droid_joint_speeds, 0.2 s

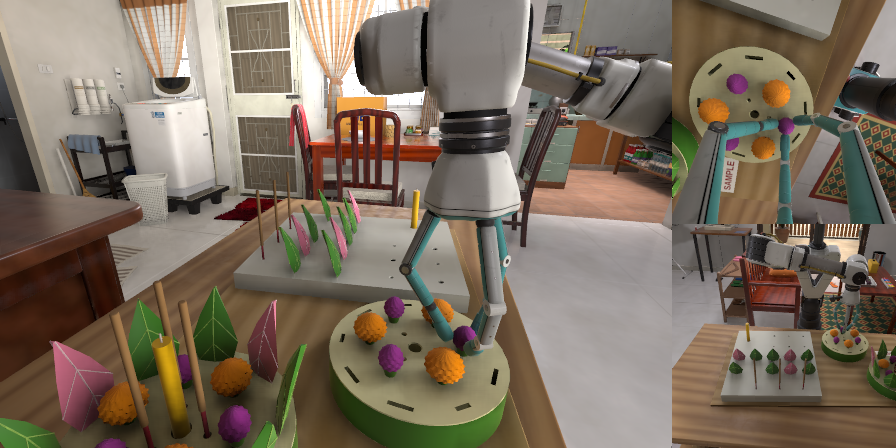R joints 123 12 -102 100 -67 78 97, 427 111 857, -8 3 -100, -97 23 8, 23, tips 0 -16 198, 20 11 199, -12 9 199. Torso joints 188. Camera 490 442 1105, 22 -91 -35, -97 -23 0

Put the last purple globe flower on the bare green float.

[0.03, 0.02, 0.04, -0.04, 0.07, 0.07, -0.07, 0.75, 0.000, -0.026, 0.005, 0.016, 0.009, 0.000, -0.027, 0.014, 0.003, 0.000]
